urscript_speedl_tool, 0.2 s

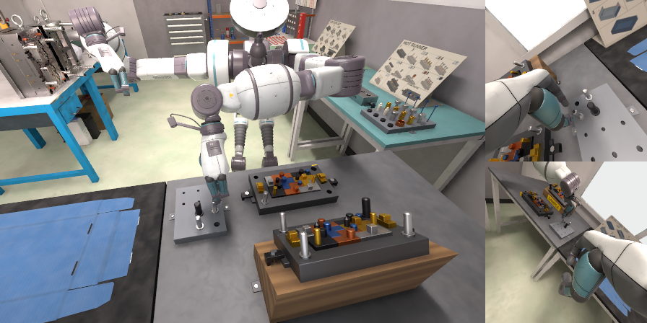R -448 326 790, 0 100 -1, 57 0 -82, 10, tips 24 37 133, 26 80 136, 9 54 93. L -81 468 418, 1 100 -3, -30 3 95, 10, tips 21 -36 154, 23 -80 155, 9 -54 93. Base. Camera 573, -1 64 77, 100 1 0

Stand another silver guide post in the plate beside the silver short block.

speedl(in_tool([0.000, 0.000, 0.000, 0.00, 0.00, 0.00]), a=5) # right
rq_move(234) # right
set_thumb([0.000, 0.000, 0.000]) # right
set_index([0.000, 0.000, 0.000]) # right
set_middle([0.000, 0.000, 0.000]) # right
speedl(in_tool([0.037, 0.003, 0.013, 0.00, 0.01, 0.03]), a=5) # left
rq_move(234) # left
set_thumb([0.000, 0.000, 0.000]) # left
set_index([0.000, 0.000, 0.000]) # left
set_middle([0.000, 0.000, 0.000]) # left
set_base([0.000, 0.000, 0.00])
